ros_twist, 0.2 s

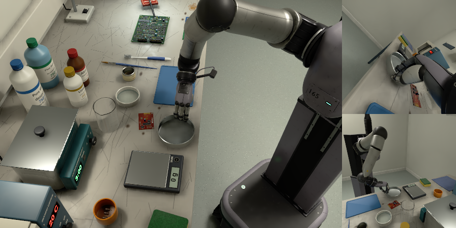R 351 -288 874, 19 16 -97, 74 62 25, 1, tips 13 32 105, 18 47 106, 3 44 106, -11 43 103. Camera 784 201 1671, -39 -51 -77, -79 61 0

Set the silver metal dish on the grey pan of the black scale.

twist: {linear: {x: 0.000, y: 0.000, z: 0.000}, angular: {x: 0.00, y: 0.00, z: 0.00}}
gripper: {position: 0.000}
thumb: {thumb_x: 0.015, thumb_y: 0.103, thumb_z: -0.054}
index: {index_x: -0.004, index_y: -0.057, index_z: -0.032}
middle: {middle_x: 0.000, middle_y: -0.027, middle_z: -0.014}
ring: {ring_x: 0.005, ring_y: -0.012, ring_z: -0.005}
